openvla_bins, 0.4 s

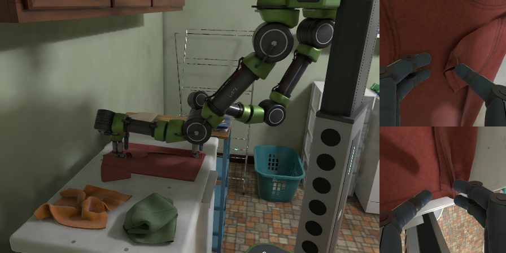R 33 108 1390, 6 76 65, 21 -65 73, 28, tips 0 -24 146, 12 22 147, -12 22 146. L -283 104 1376, 6 76 65, 21 -64 74, 32, tips 0 25 145, 12 -24 146, -12 -24 146. Base. Camera 1496, 2 -93 -36

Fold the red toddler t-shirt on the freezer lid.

126 113 112 113 127 131 56 128 128 128 128 128 128 128 128 128 127 112 106 97 125 134 65 128 128 128 128 128 128 128 128 128 128 128 128
